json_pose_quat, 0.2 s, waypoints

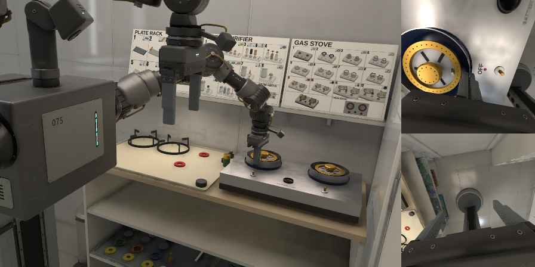R 450 -76 479, 0 0 -100, 0 -100 0, 110. L 491 644 117, 0 1 -100, -23 -97 -1, 3. Base. Camera 688 -652 631, -31 90 -30, 94 34 5
{"right": {"position": [0.450, -0.076, 0.479], "rotation": [0.000, 1.000, 0.000, 0.000], "gripper": 0.110}, "left": {"position": [0.491, 0.644, 0.117], "rotation": [0.004, -0.993, 0.118, 0.000], "gripper": 0.003}, "base": [0.000, 0.000, 0.000]}

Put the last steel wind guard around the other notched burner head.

{"left": {"position": [0.490, 0.645, 0.116], "gripper": 0.018}}
